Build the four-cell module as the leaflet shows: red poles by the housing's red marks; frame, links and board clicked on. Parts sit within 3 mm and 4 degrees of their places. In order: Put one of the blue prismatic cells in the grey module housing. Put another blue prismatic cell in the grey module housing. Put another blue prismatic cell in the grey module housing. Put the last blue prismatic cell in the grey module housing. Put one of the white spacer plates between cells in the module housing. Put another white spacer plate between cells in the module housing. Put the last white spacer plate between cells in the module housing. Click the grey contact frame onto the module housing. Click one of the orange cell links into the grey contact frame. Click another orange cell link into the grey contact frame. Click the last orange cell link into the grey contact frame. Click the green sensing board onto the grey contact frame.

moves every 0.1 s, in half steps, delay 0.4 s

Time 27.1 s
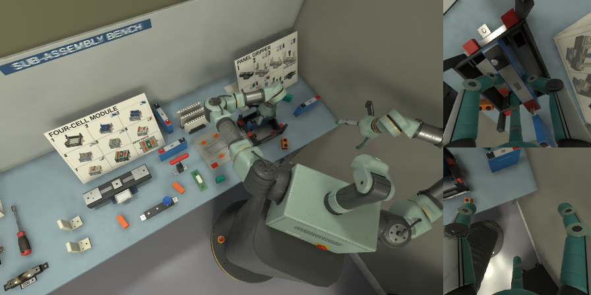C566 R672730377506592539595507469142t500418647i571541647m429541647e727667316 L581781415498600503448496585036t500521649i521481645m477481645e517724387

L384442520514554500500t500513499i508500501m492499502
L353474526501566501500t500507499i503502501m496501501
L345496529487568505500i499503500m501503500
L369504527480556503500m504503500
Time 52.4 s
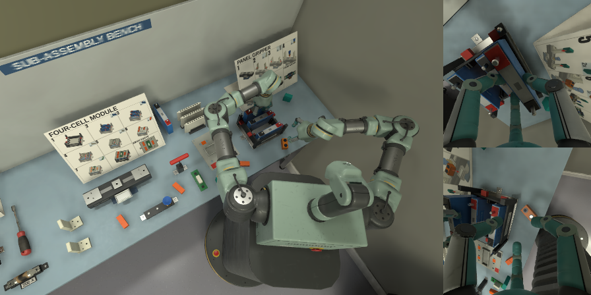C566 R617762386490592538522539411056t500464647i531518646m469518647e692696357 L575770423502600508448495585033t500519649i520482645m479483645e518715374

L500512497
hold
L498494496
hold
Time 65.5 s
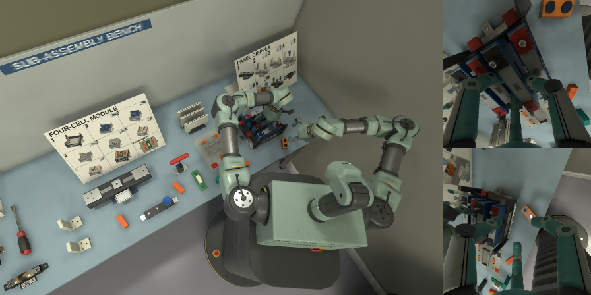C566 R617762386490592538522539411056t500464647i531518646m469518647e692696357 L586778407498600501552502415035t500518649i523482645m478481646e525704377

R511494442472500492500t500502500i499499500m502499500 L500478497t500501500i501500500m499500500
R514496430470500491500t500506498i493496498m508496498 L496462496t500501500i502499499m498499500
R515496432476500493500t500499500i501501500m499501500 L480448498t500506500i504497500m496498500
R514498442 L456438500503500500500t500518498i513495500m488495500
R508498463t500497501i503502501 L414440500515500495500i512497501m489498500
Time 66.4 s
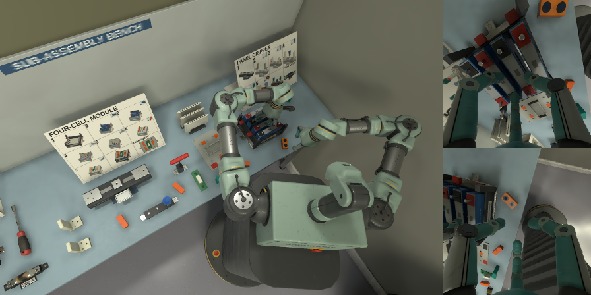C566 R621762372495598520524520405048t500468646i527516646m472516646e692694357 L584770407498600502552503415045t500525648i527480646m474480646e522699376

L336488495534498505500
L337498499512496511500
L337504502493496516500i499501500
L335510505468496513500
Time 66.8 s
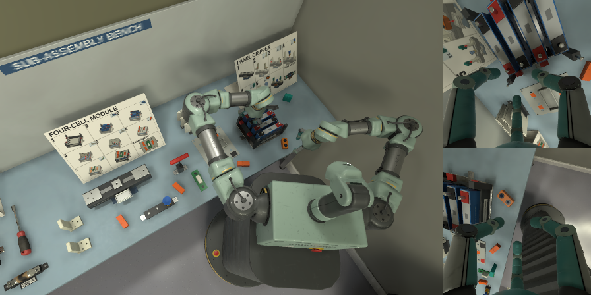C566 R621762370495598519524519405052t500466647i529517646m471517646e693694357 L560763408504596527553521418060t500536646i535480646m467481646e493696367

L335514508446498510500
L345524509442498503500
L364532506450500497500
L407538502470500496500
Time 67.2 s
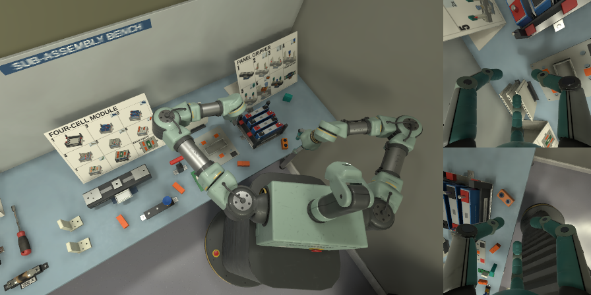C566 R621762370495598518524519405052t500466647i529517646m471517646e693694357 L531763408499592539553534422056t500536646i531481646m469482646e472696351

L446536498484500499500
L480522498
hold
hold
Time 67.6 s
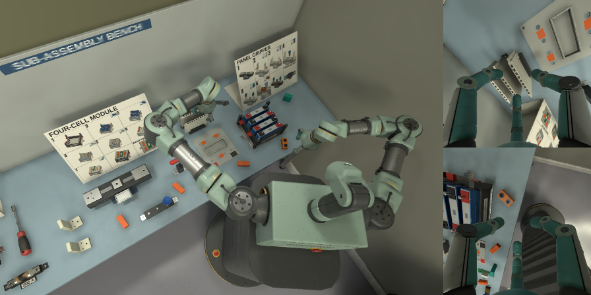C566 R621762370495598518524519405052t500466647i529517646m471517646e693694357 L504767410496599510553511416056t500536646i531482646m469482646e467694346

hold
hold
hold
hold
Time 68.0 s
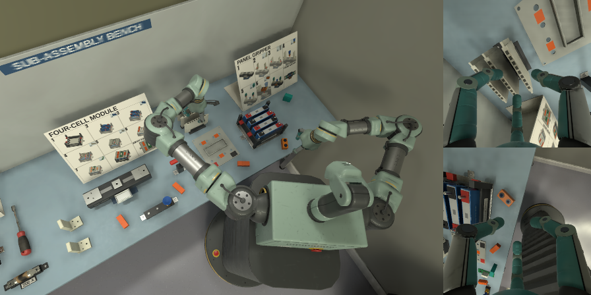C566 R621762370496598519524519405052t500466647i529517646m471517646e693694357 L497772409497600503553504415056t500536646i531482646m469482646e467696346

L504496498
L506496497
hold
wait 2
L501502499499500499500t500496500i497502500m503502500
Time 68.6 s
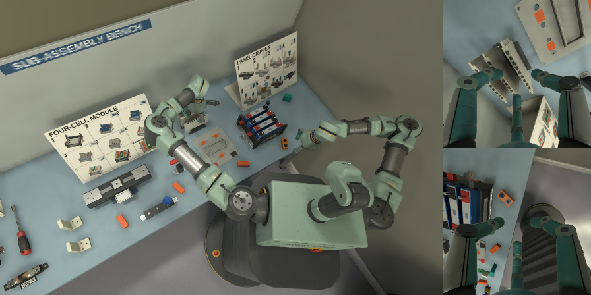C566 R621762370496598518524519405052t500466647i529517646m471517646e693694357 L497772410496600503553505415056t500536646i531482646m469482646e467696346

L501508499t500489500i491506500m510506500
L500514500497500497500t500493498i491506497m510506497
L500514500497502497500t500498500i499501500m502501500
L500516500497502497500t500498500i498501500m502501500
L501520499497500497500t500488497i487507495m513508495
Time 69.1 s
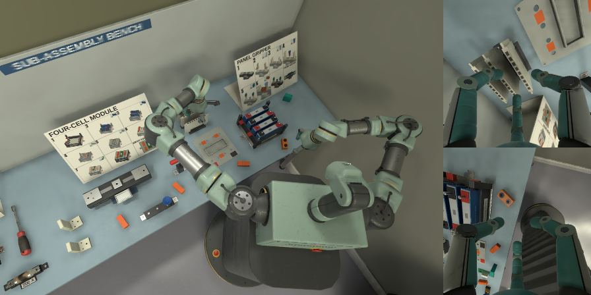C566 R621762370496598518524519405052t500466647i529517646m471517646e693694357 L497772410497600503553504415055t500535646i531482646m469482646e467696347

L503528497t500499501i499500501m501501501
L503532497t500496499i495503499m505503499
L501524499t500488495i486508493m514508493
Lt500497499i497502499m504502499
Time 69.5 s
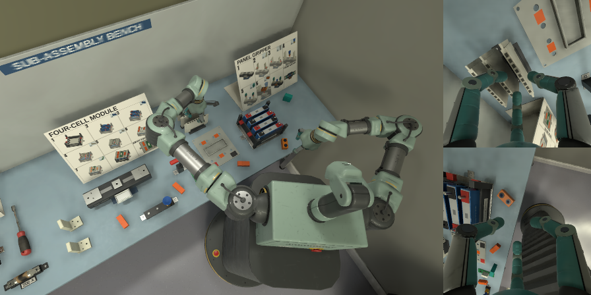C566 R621762370496598518524519405052t500466647i529517646m471517646e693694357 L497775410498600501552502415041t500529646i525486646m476486646e468698347

Lt500504502i505497503m495497503
Lt500509504i512493506m487493506
Lt500507503i509495504m490495504
L501496496t500496501i495503501m504503501
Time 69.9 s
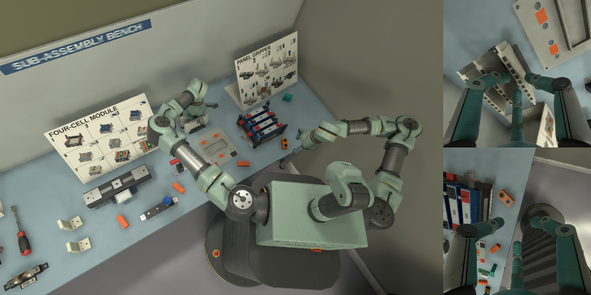C566 R621762370496598518524519405052t500466647i529517646m471517646e693694357 L497781410499600500553500415023t500521644i517490644m484491644e469701348

Lt500488502i492505500m508505500
Lt500487501
Lt500487499
Lt500489497m503502499
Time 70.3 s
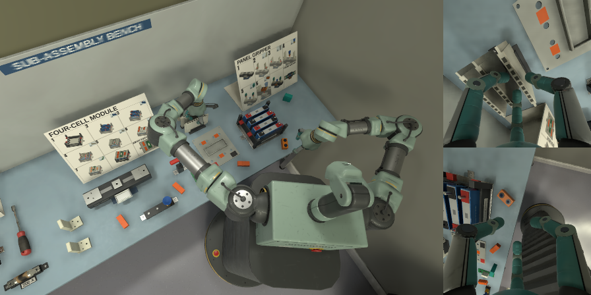C566 R621762370496598519524519405052t500466647i529517646m471517646e693694357 L497781410499600500553500415034t500525647i521488647m479487647e469701348

Lt500484494i496503499m504503498
Lt500480492i495505498m505506497
Lt500478490i494508497m506509496
Lt500478488i493513495m506514495
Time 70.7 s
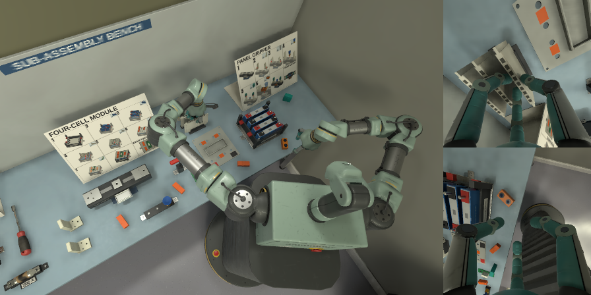C566 R621762370496598519524519405052t500466647i529517646m471517646e693694357 L497781410499600500553500415017t500515649i515491647m485491648e469701348

Lt500478486i492517493m507518493
hold
hold
L501480499
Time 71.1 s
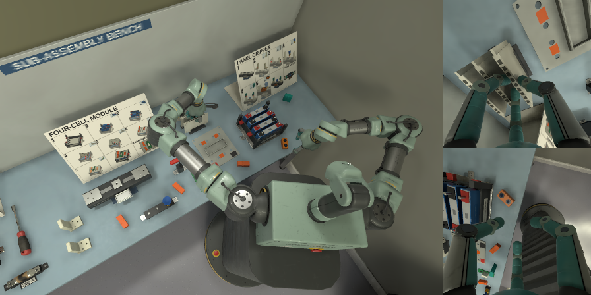C566 R621762370496598518524519405052t500466647i529517646m471517646e693694357 L497781410499600500553500415015t500509648i514487648m486487648e469701348

L503460497
L508434497
L523416497506502500500
L561404492517502502500
L602404486531500505500
L634412481548500505500
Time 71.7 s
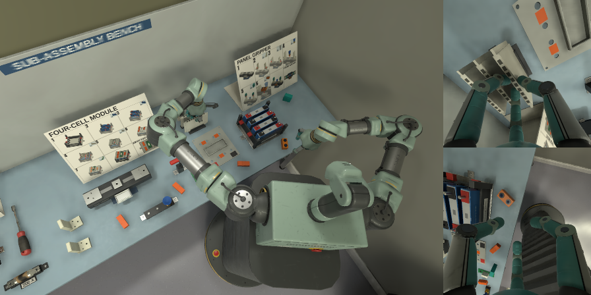C566 R621762370496598518524519405052t500466647i529517646m471517646e693694357 L497779410499600500553500415015t500509648i514488648m486488647e469700348

L651422478559500502500
L661432479554502496500
L664440482539502491500
L664446485519502485500
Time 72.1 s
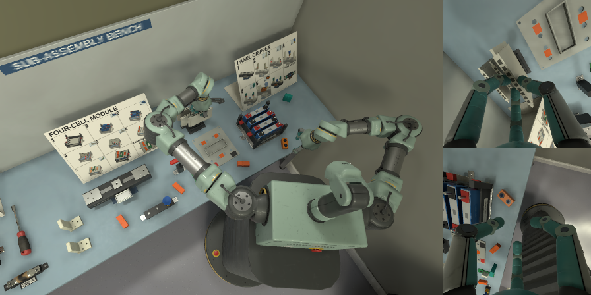C566 R621762370496598518524519405052t500466647i529517646m471517646e693693357 L505764409498600508552508415014t500509648i514488648m486488647e467693346

L664454485504504484500
L665458486484504485500
L667464488466504489500
L670472491449502495500
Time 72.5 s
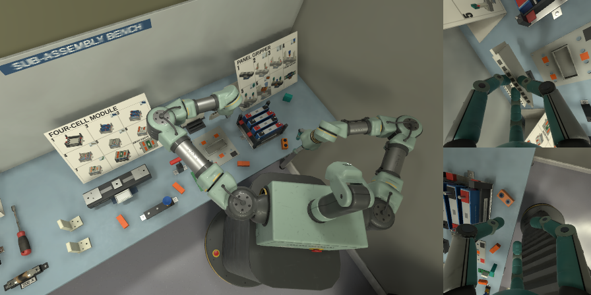C566 R621762370496598519524519405052t500466647i529517646m471517646e693694357 L531752407499592538552534421014t500509648i514488648m486488647e471689350

L667484488442502500500
L643506490455502501500
L607526489472502501500
L561532492
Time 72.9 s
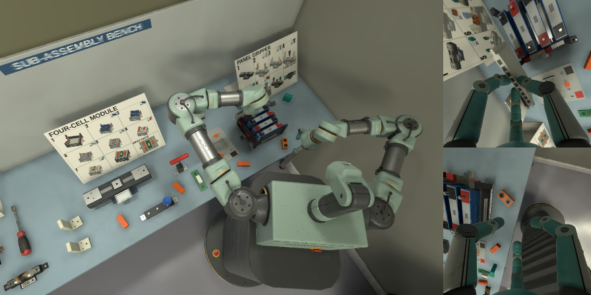C566 R621762370496598518524519405052t500466647i529517646m471517646e693694357 L560745405507594534553525419014t500509648i514488648m486488647e489685364

L524528492
L501514496500500500500
hold
hold
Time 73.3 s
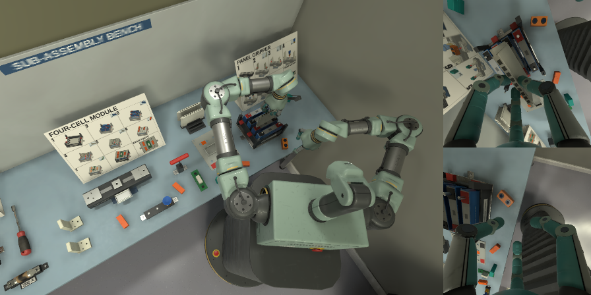C566 R621762370495598518524519405052t500466647i529517646m471517646e693693357 L585746403506600506552502415014t500509648i514488648m486488647e515684374

hold
hold
L500498497
hold
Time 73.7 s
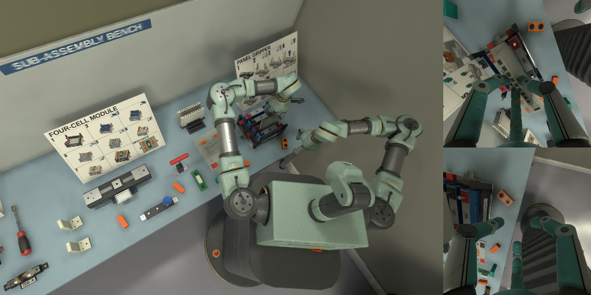C566 R621762370495598519524519405052t500466647i529517646m471517646e693693357 L588750403506600504552500414014t500509648i514488648m486488647e519687375

L497500497
hold
hold
L497498497
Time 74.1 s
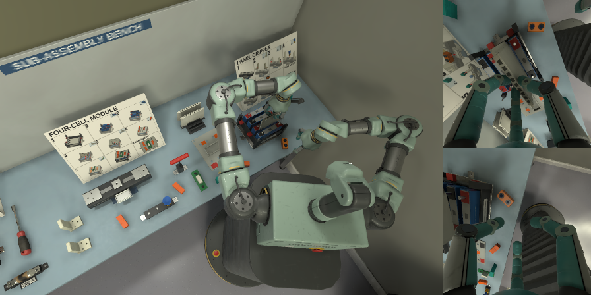C566 R621762370495598518524519405052t500466647i529517646m471517646e693693357 L588750403506600504552500414014t500509648i514488648m486488647e519687375

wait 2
L500506494504500501500
L500516492507500504500
L501526490509500505500
L500528492509500505500
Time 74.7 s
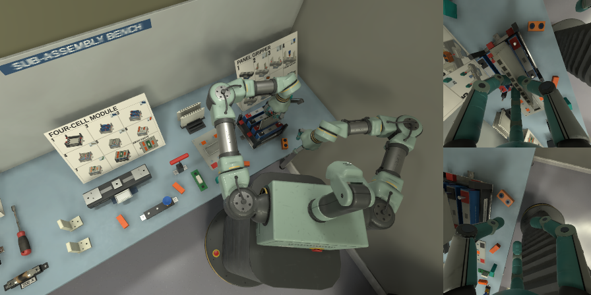C566 R621762370495598518524519405052t500466647i529517646m471517646e693693357 L588750403506600504552500414014t500509648i514488648m486488647e519687375

L500528494
L498528496
L500532497e503536503
L500538497e503540503
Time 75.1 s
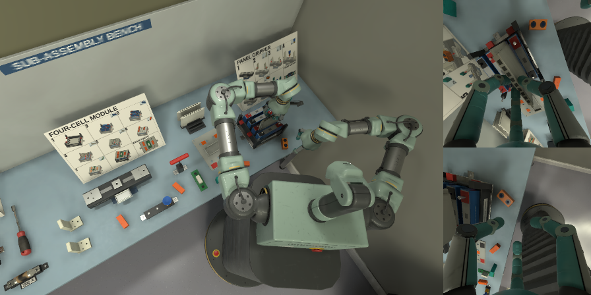C566 R621762370495598519524519405052t500466647i529517646m471517646e693693357 L588753402504600507552504415014t500509648i514488648m486488647e519688375

L500540497e506536503
L497536497
L497528497
L496522496
